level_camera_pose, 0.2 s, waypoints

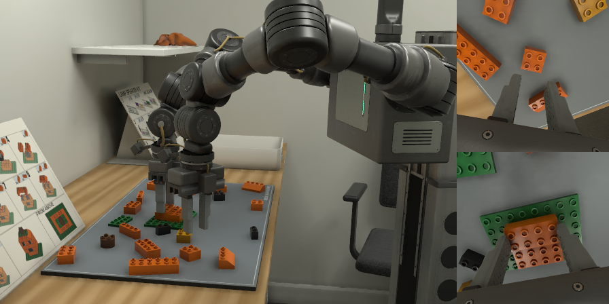R -148 411 1339, 0 100 0, 24 0 97, 57. L -58 376 1086, 0 100 0, 75 0 66, 30. Base. Camera 1242, 0 20 98, 100 -2 0
R463603585500600500524500597057 L485594522500600500575500566030 B500500500

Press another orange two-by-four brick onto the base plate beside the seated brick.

R463603585500600500524500597047
